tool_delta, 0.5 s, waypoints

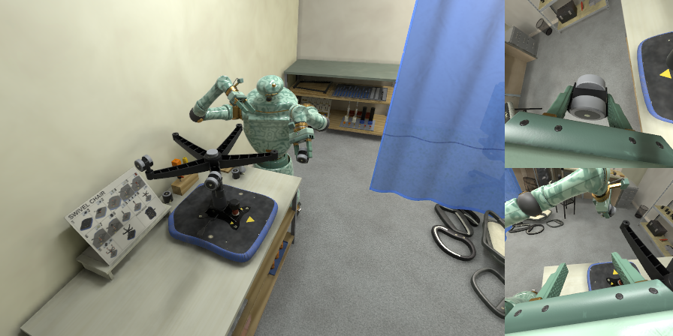R -45 572 1368, 63 56 -54, -41 -35 -84, 81. L 201 676 1055, 6 72 -69, -67 54 51, 57. Base. Camera 1745, -3 57 82, 100 5 0

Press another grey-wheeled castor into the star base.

R500500500 L606510421467546457490 B500500500
